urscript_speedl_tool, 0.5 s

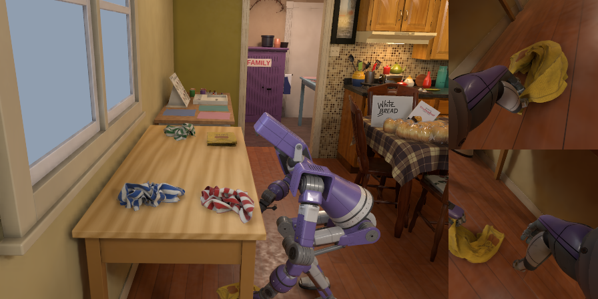R 192 1107 1944, 0 100 0, -93 0 -36, 51, tips 15 13 124, 21 80 126, 4 80 126, -13 81 122. L 204 1406 1636, 0 100 1, 72 1 -70, 1, tips 16 -42 122, 21 -59 125, 4 -58 124, -13 -55 122. Base. Camera 1450, 1 30 95, 100 -2 0

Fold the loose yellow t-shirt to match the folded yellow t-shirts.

speedl(in_tool([0.000, 0.000, 0.000, 0.00, 0.00, 0.00]), a=5) # right
rq_move(118) # right
set_thumb([0.000, 0.000, 0.000]) # right
set_index([0.000, 0.000, 0.000]) # right
set_middle([0.000, 0.000, 0.000]) # right
set_ring([0.000, 0.000, 0.000]) # right
speedl(in_tool([0.013, -0.015, -0.206, -0.03, -0.01, -0.08]), a=5) # left
rq_move(255) # left
set_thumb([0.000, 0.000, 0.000]) # left
set_index([0.000, 0.000, 0.000]) # left
set_middle([0.000, 0.000, 0.000]) # left
set_ring([0.000, 0.000, 0.000]) # left
set_base([0.000, 0.000, 0.000])
